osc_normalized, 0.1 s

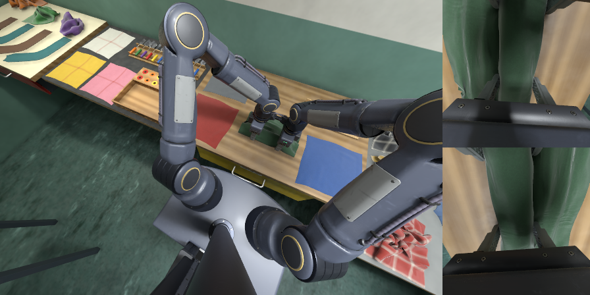R 421 -55 837, 1 0 -100, 100 6 1, 62. L 413 67 839, 0 0 -100, -100 -6 0, 62. Base. Head 30 66. Camera 25 30 1464, 35 20 -92, 50 -87 0

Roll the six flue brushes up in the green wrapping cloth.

[-0.006, -0.001, 0.001, 0.000, 0.000, 0.000, -0.02, -0.006, -0.002, -0.002, 0.002, -0.004, -0.005, -0.05, 0.000, 0.000, 0.000, 0.000, 0.000]
